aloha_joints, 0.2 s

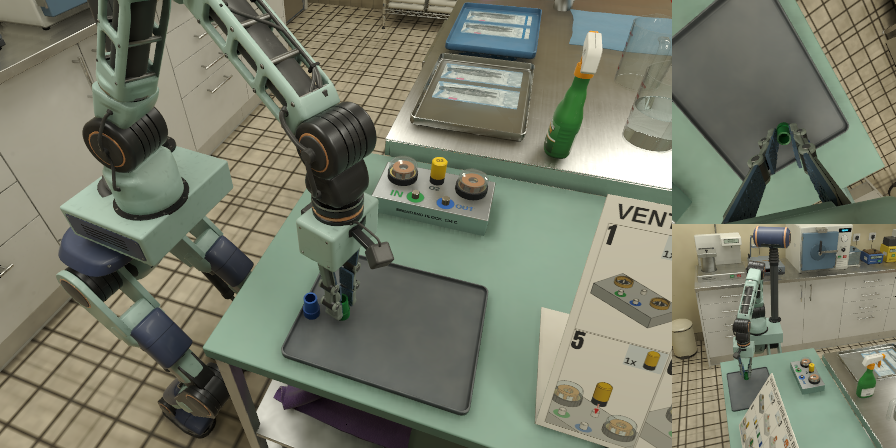R joints -6 23 -21 100 9 58 -6, 502 -93 900, 0 -1 -100, -22 -98 1, 20. Torso joints 241. Base. Camera 691 -461 1452, -34 64 -69, 90 44 -3
[-0.099, 0.399, -0.364, 1.752, 0.156, 1.015, -0.100, 0.15, 0.241, 0.000, 0.000, 0.000]

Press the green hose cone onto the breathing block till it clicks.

[-0.100, 0.395, -0.364, 1.749, 0.154, 1.022, -0.097, 0.00, 0.241, 0.000, 0.000, 0.000]
